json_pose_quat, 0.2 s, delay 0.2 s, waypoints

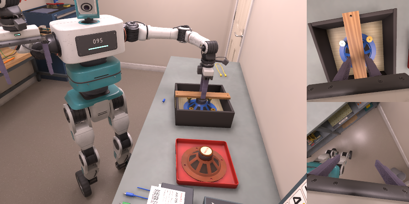R 297 -325 361, 0 0 -100, 0 -100 0, 128. L 473 426 115, 0 0 -100, 78 -63 0, 47. Base. Camera 1121 -373 717, -67 49 -55, 58 82 2
{"right": {"position": [0.297, -0.325, 0.361], "rotation": [0.000, 1.000, -0.001, 0.000], "gripper": 0.128}, "left": {"position": [0.473, 0.426, 0.115], "rotation": [0.000, 0.902, 0.432, 0.000], "gripper": 0.047}, "base": [0.000, 0.000, 0.000]}

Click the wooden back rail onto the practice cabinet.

{"right": {"position": [0.298, -0.324, 0.360]}, "left": {"position": [0.473, 0.426, 0.107], "rotation": [0.001, 0.900, 0.436, 0.000], "gripper": 0.037}}
